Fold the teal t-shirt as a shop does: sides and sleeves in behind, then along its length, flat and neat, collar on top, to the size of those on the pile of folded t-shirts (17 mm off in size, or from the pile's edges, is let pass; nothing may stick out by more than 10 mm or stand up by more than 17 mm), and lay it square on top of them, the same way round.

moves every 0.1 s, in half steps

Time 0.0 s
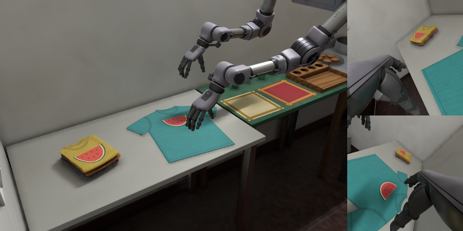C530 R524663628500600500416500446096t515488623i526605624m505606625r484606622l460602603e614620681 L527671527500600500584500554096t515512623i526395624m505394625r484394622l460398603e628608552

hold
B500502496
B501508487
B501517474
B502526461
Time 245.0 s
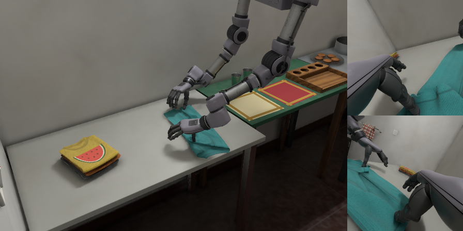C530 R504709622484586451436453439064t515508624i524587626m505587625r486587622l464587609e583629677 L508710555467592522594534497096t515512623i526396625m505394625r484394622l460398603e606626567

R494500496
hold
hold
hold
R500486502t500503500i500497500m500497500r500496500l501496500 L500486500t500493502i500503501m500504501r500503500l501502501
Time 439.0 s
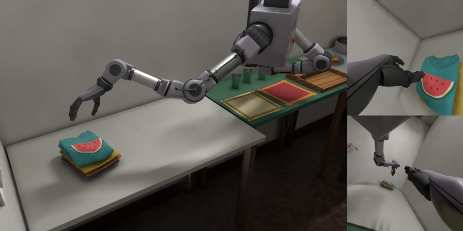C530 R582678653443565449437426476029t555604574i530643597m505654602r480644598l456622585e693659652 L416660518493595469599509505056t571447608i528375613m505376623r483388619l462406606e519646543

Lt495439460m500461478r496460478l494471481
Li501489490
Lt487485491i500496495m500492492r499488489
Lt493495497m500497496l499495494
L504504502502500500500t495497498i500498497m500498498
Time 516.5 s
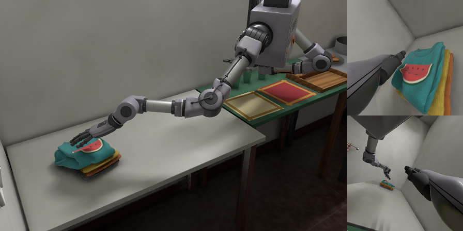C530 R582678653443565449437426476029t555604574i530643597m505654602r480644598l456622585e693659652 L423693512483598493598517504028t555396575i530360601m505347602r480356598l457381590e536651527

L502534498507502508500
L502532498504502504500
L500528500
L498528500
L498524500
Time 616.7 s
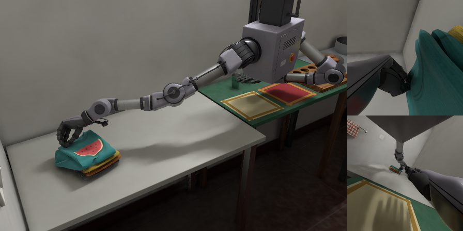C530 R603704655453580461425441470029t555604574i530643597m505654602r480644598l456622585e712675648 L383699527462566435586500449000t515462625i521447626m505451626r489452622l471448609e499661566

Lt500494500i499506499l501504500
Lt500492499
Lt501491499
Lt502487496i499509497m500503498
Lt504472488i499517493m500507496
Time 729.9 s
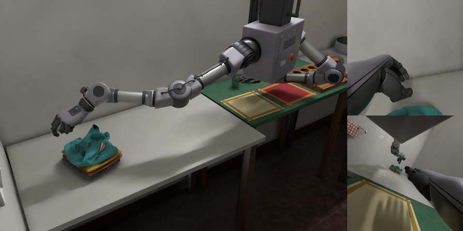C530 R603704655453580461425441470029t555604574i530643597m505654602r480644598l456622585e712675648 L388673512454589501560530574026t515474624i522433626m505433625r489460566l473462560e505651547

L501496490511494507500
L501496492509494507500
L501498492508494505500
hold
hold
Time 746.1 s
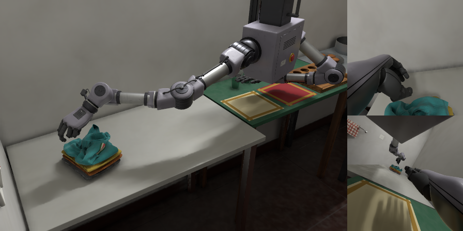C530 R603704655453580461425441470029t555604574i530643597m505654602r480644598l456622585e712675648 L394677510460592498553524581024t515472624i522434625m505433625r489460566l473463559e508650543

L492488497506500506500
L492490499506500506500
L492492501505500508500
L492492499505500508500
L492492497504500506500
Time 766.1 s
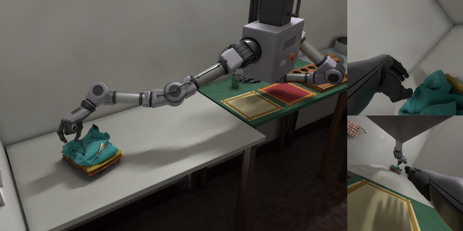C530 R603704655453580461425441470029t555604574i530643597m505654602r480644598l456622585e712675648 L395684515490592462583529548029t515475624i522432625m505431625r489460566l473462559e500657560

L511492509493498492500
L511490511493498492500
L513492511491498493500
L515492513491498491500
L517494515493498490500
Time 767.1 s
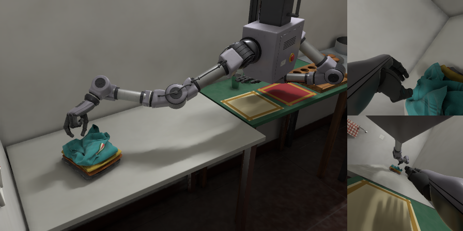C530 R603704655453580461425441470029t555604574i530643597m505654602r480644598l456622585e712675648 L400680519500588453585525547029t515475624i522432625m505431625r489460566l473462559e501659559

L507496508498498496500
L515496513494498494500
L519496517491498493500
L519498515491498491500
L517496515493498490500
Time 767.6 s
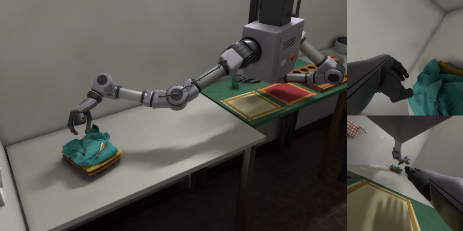C530 R603704655453580461425441470029t555604574i530643597m505654602r480644598l456622585e712675648 L405679522506585448585522547029t515475624i522432625m505431625r489460566l473462559e502661558

L517498515493498492500
L517498513493500492500
L517502511493500492500
L517502511495502492500
L515502513497502492500
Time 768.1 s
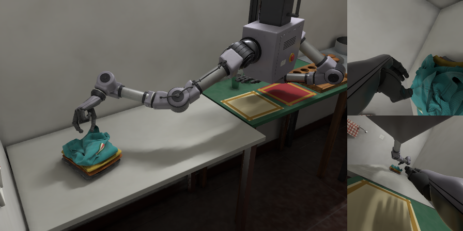C530 R603704655453580461425441470029t555604574i530643597m505654602r480644598l456622585e712675648 L409679526511582444587519545029t515475624i522432625m505431625r489460566l473462559e504663557

L515500511497502492500
L515502513497502492500
L517504511496504494500
L517504511496504494500
L517504511498502494500
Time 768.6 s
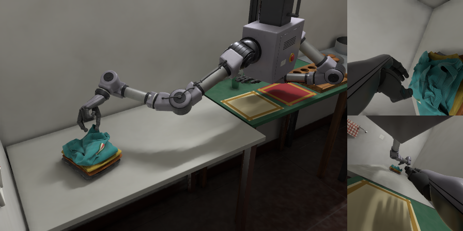C530 R603704655453580461425441470029t555604574i530643597m505654602r480644598l456622585e712675648 L413680529514579440589516542029t515475624i522432625m505431625r489460566l473462559e506664553

L515504511498502494500
L515504511498502494500
L515506509498502494500
L515506509498502494500
L513506509498502494500
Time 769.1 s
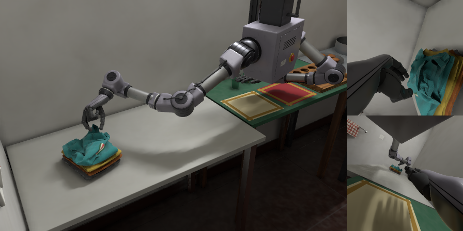C530 R603704655453580461425441470029t555604574i530643597m505654602r480644598l456622585e712675648 L417681531517577438591512540029t515475624i522432625m505431625r489460566l473462559e508664551

L513504511498502494500
L513506509498502494500
L513506509
L511506507498500496500
L511506507498500496500
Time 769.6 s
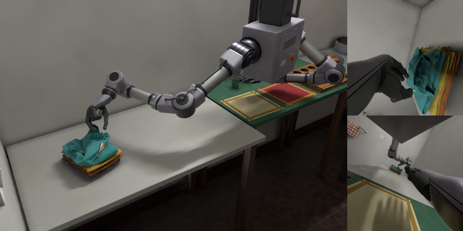C530 R603704655453580461425441470029t555604574i530643597m505654602r480644598l456622585e712675648 L420683533519575436592510539029t515475624i522432625m505431625r489460566l473462559e510665549

L509506507498502496500
hold
hold
L500500500
hold
hold
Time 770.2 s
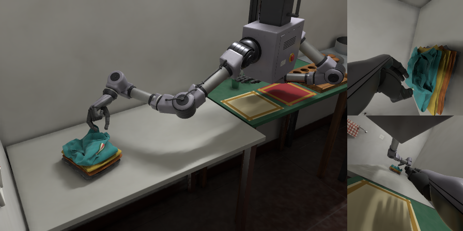C530 R603704655453580461425441470029t555604574i530643597m505654602r480644598l456622585e712675648 L421683534520574436592509538029t515475624i522432625m505431625r489460566l473462559e510665549

L502506500
L500510500
L500514500
L500516500
L500518500
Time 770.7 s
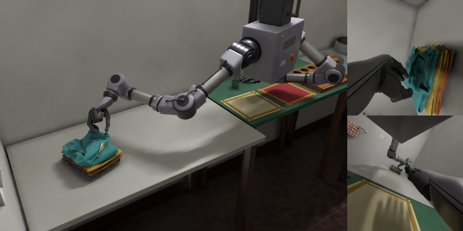C530 R603704655453580461425441470029t555604574i530643597m505654602r480644598l456622585e712675648 L421686534520574436592509538029t515475624i522432625m505431625r489460566l473462559e511666549

L500518500
L500516500
L500512500
L500508500
hold
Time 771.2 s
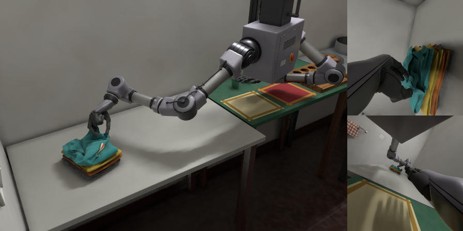C530 R603704655453580461425441470029t555604574i530643597m505654602r480644598l456622585e712675648 L421689534520574435592509538029t515475624i522432625m505431625r489460566l473462559e511668550

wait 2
Lt500497500i500503500m500503500
L500502500t500495500i500504500m500505500
L500504498i500504500m500505500
L500504498t500496500i500505500m500505500
L500502498t500496500i500504500m500505500
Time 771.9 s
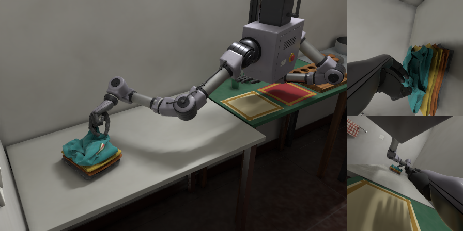C530 R603704655453580461425441470029t555604574i530643597m505654602r480644598l456622585e712675648 L421690534520574436592509538017t515470624i522437625m505438625r489460566l473462559e512668550

L500502500t500496500i500505500m500505500
L500502500t500496500i500505500m500505500
Lt500496500i500505500m500505500
Lt500496500i500505500m500505500
Lt500496500i500505500m500505500
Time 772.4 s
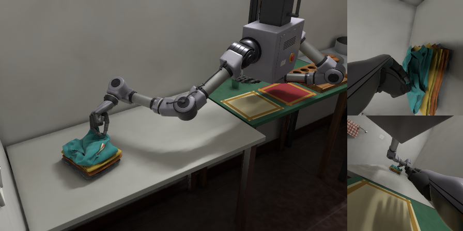C530 R603704655453580461425441470029t555604574i530643597m505654602r480644598l456622585e712675648 L421690534520574436592509538004t515464624i521444625m505446626r489460566l473462559e512668550

Lt500495500i499505500m500505500
Lt500495500i499506500m500506500
Lt500495500i499506499m500506500
Lt500494500i499506499
Lt500493499
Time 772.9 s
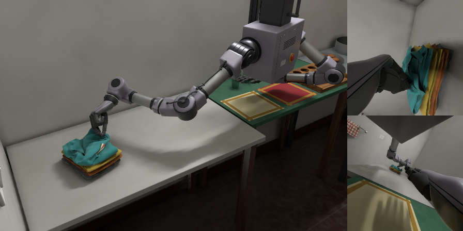C530 R603704655453580461425441470029t555604574i530643597m505654602r480644598l456622585e712675648 L421690534520574436592509538000t515460626i521450625m505452626r489460566l473462559e512668550

Li500502499m500502499
Lt502481493i499509497m500509495r500500499l500500499
Lt505467484i499516492m500516490r500500497l500500497
Lt507457475i498522489m500520486
Lr500500497
Lr500500497l500500498
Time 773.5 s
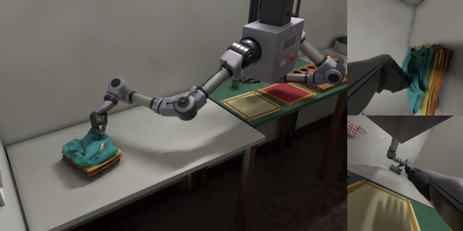C530 R603704655453580461425441470029t555604574i530643597m505654602r480644598l456622585e712675648 L421690534520574436592509538000t514455624i521451625m505454625r489460563l473462556e512668550

Li498523488r500500497l500500498
Lr500500497l500500498
Lr500499497l500499498
Ll500499498
Lr500499498l500499498
Lr500499498l500499498
L500498500t506468482i499517492m500513490r500500499l500500499
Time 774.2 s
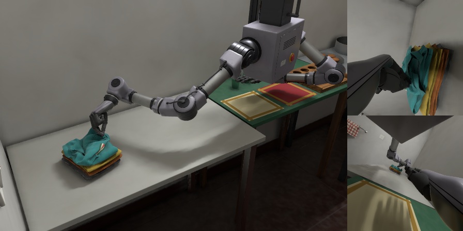C530 R603704655453580461425441470029t555604574i530643597m505654602r480644598l456622585e712675648 L421690534520574436592509538000t514455624i521451625m505454625r488459557l472461552e512668550

L500494500t503493495i500499499m500492500r500501504l500501503
L500490500t501520501i502482501m500479501r500501505l501502506
L500488500t501528501i502474500m500472501r500501506
L500488500t500527502i502478500r500500506l500500505
L500488500i501487499m500487499
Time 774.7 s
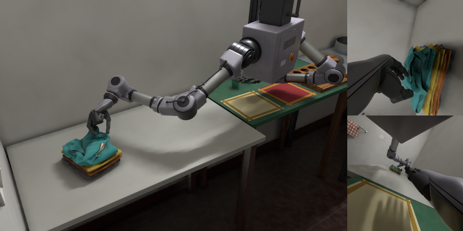C530 R603704655453580461425441470029t555604574i530643597m505654602r480644598l456622585e712675648 L421688534519574436592509538041t515481625i523425626m505425626r489460565l473462559e511667549

hold
hold
hold
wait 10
L500498498502494502500t501495499i500502500m500501500
L500498498506488504500i500505500m500504500
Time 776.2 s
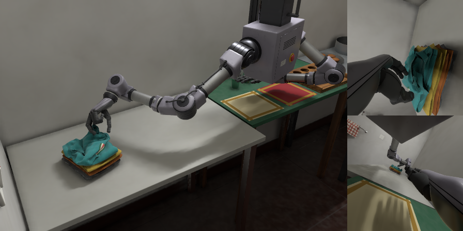C530 R603704655453580461425441470029t555604574i530643597m505654602r480644598l456622585e712675648 L422687534521575437591509541043t515482624i523423625m505423625r489460566l473462560e511667550

L498498500508484505500
L498498500508482505500t500501500i500501500m500501500
L500500498508480505500t500491499i500503499m500503499r500500499l500500499
L500498498509478507500t500501500i500501500m500501500r500501500l500501500
L500498498509476507500t500497500i500502500m500502500
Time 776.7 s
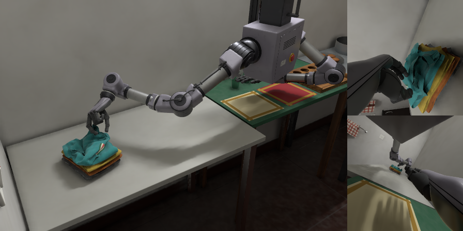C530 R603704655453580461425441470029t555604574i530643597m505654602r480644598l456622585e712675648 L421687534526581448582510557034t515477624i523428625m505427625r489460566l473463559e507668556

L500498498509476507500t501488498i499507499m500507499r500500498l500500498
L500498498511476507500t500501501i500500501m500501501r500499500l500499500
L500498498511476507500i500498501m500499501
L500498498511474507500r500500501l500500501
L500498498509476507500t500504500
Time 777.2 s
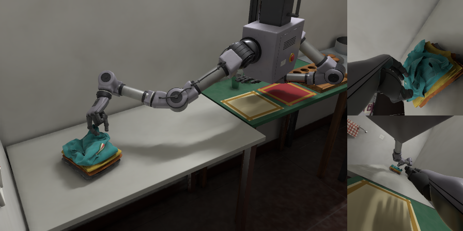C530 R603704655453580461425441470029t555604574i530643597m505654602r480644598l456622585e712675648 L422687534531587462566509574034t515478625i523428626m505428625r489460566l473462559e503666563

L500498498509478507500
L502498498509478507500
L502498498509478507500
L500498498508480505500
L500498498508482505500
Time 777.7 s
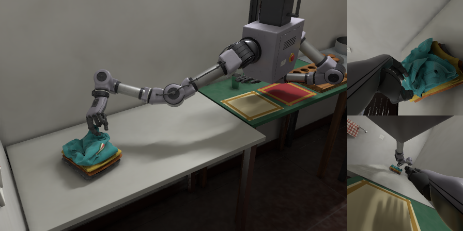C530 R603704655453580461425441470029t555604574i530643597m505654602r480644598l456622585e712675648 L422686534532592475550506586036t515479624i523428626m505428625r489460566l473462559e499663568

L500498498506486504500
hold
L500500500500498502500
hold
L500500500500500500500
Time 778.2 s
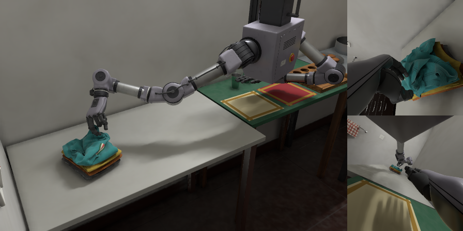C530 R603704655453580461425441470029t555604574i530643597m505654602r480644598l456622585e712675648 L422686534531593478546505589036t515479624i523428626m505428625r489460566l473462559e498662569

hold
L500500500
Lt500499500i500501500
L502500498500498502500t500498500m500501500
L502500496502494506500
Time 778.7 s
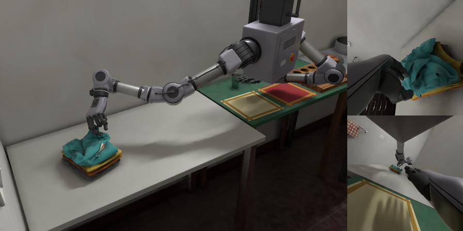C530 R603704655453580461425441470029t555604574i530643597m505654602r480644598l456622585e712675648 L422686534530593479545505589034t515478624i523429626m505428625r489460566l473462559e498662569

L502502496503492508500t500499500
L502502496505492508500
L502504496505490508500
L502504496505490510500
L502506496505490510500
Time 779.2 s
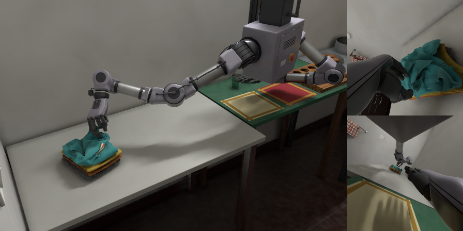C530 R603704655453580461425441470029t555604574i530643597m505654602r480644598l456622585e712675648 L422687533524596485537505593033t515477624i523429626m505429625r489460566l473462559e499662566

L502508496505490512500
L502510498505490510500
L502510498503490508500
L500512500502494506500
L500514500
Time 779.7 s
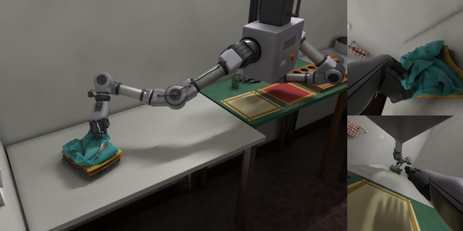C530 R603704655453580461425441470029t555604574i530643597m505654602r480644598l456622585e712675648 L422690532518598489530505595033t515477624i523429626m505429625r489460566l473462559e501663562

L500516500
L500518498
L500518500
L500516500
hold
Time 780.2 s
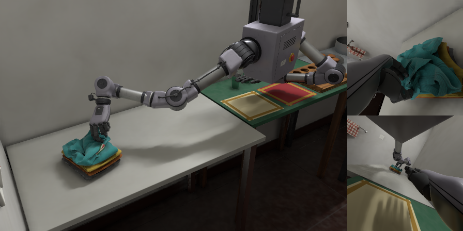C530 R603704655453580461425441470029t555604574i530643597m505654602r480644598l456622585e712675648 L422694532518598489530505595033t515477624i523429626m505429625r489460566l473462559e502664562

L500504500
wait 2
Lt500499500i500503500m500502500
Lt500495500i499507500m500505500
L500500502m500505500
Lt500496500i499507499m500505500
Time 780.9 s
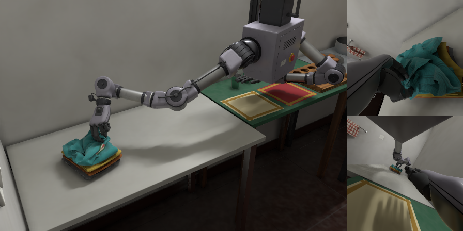C530 R603704655453580461425441470029t555604574i530643597m505654602r480644598l456622585e712675648 L422694532518598489530505595025t515474624i522435626m505433625r489460566l473462559e502664562

Lt500496500i499507499m500505500
Lt500496500i499506500m500505500
Lt500496500i500504500m500505500
Lt500496500i500505500m500505500
Lt500496500i499506500m500505500
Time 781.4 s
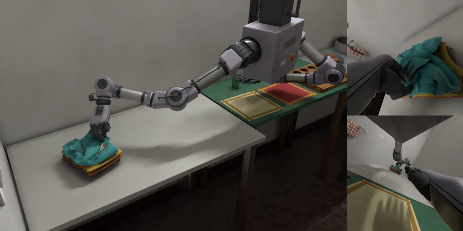C530 R603704655453580461425441470029t555604574i530643597m505654602r480644598l456622585e712675648 L422694532518598489530505595012t515468624i521443625m505440626r489460566l473462559e502664562

Lt500495500m500505500
Lt500495500i499506500m500506500
Lt500495500i499507499m500506500
Lt500494500m500506500
Lt500493499m500506499
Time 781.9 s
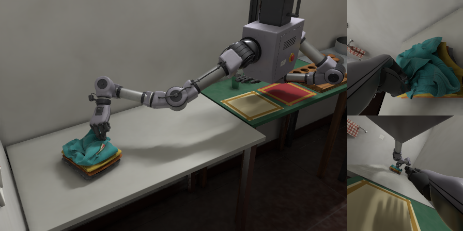C530 R603704655453580461425441470029t555604574i530643597m505654602r480644598l456622585e712675648 L422694532518598489530505595000t514465625i521449626m505449626r489460566l473462559e502664562

Li500502499
Lt502481493i499510496m500507496r500500499l500500499
Lt505467485i499518492m500513492r500500497l500500497
Lt507457476i498524488m500517488
Lm500514490r500500497
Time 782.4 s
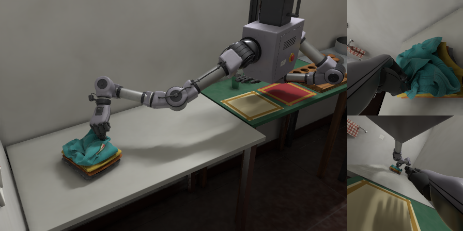C530 R603704655453580461425441470029t555604574i530643597m505654602r480644598l456622585e712675648 L422694532518598489530505595000t514462625i521449626m505457622r489460563l473462557e502664562

L502502500r500500497l500500498
Ll500500498
L502502502r500500497l500500498
L502502502l500499498
L500504502r500499497l500499498
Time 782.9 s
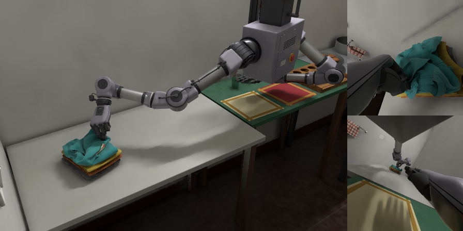C530 R603704655453580461425441470029t555604574i530643597m505654602r480644598l456622585e712675648 L423695533518598489530505595000t514462625i521449626m505457622r489460559l473462554e502665561

Ll500499498
Lr500499498l500499498
Lr500499498
L502500500r500499499l500499499
Lr500498499
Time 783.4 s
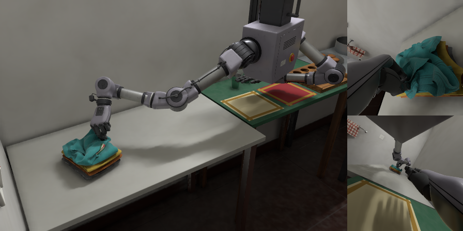C530 R603704655453580461425441470029t555604574i530643597m505654602r480644598l456622585e712675648 L423695533518598489530505595000t514462625i521449626m505457622r488458556l472460551e503665561

hold
hold
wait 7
L498492500
L496484500498502498500
L494480500498504496500
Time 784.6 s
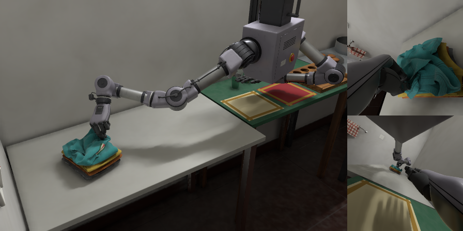C530 R603704655453580461425441470029t555604574i530643597m505654602r480644598l456622585e712675648 L422693533519597488531505595000t514462625i521449626m505457622r488457556l472460551e502664562

L492480503500504496500
L492478501500504496500
L492478499498506496500
L490480499496510494500
L488482499493514492500
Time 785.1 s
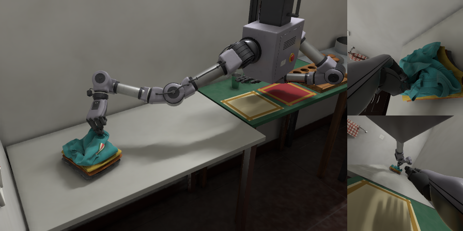C530 R603704655453580461425441470029t555604574i530643597m505654602r480644598l456622585e712675648 L420687532523596485537506593000t514462625i521449626m505457622r488457556l472460551e499661566

L486482501493516492500
L484482499493516492500
L484484499495516492500
L484484499495518492500
L484486499493518492500
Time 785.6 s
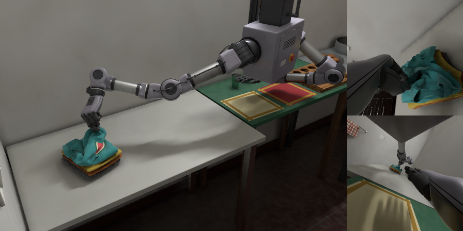C530 R603704655453580461425441470029t555604574i530643597m505654602r480644598l456622585e712675648 L416683532527594477551507586000t514462625i521449626m505457622r488457556l472460551e496658571

L484488497493518492500
L484488499493520492500
L482490499491522493500
L482492499491522493500
L484492499492522495500
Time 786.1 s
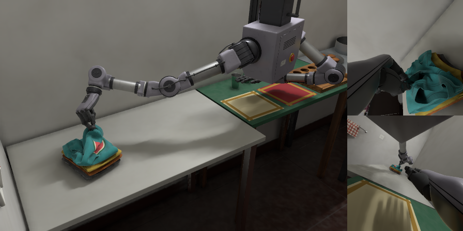C530 R603704655453580461425441470029t555604574i530643597m505654602r480644598l456622585e712675648 L412680531528590466566508574000t514462625i521449626m505457622r488457556l472460551e494656575

L484492499492522497500
L484492499492520495500
L484494499492520495500
L484494499492520495500
L486496499494518496500
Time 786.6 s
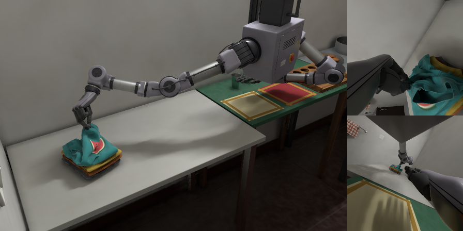C530 R603704655453580461425441470029t555604574i530643597m505654602r480644598l456622585e712675648 L408678531525585454579509560000t514461625i521449626m505457622r488457556l472460551e494656575

L486496499494518496500
L486498499494518496500
L488498499494516496500
L490498499496514496500
L492500499496512496500
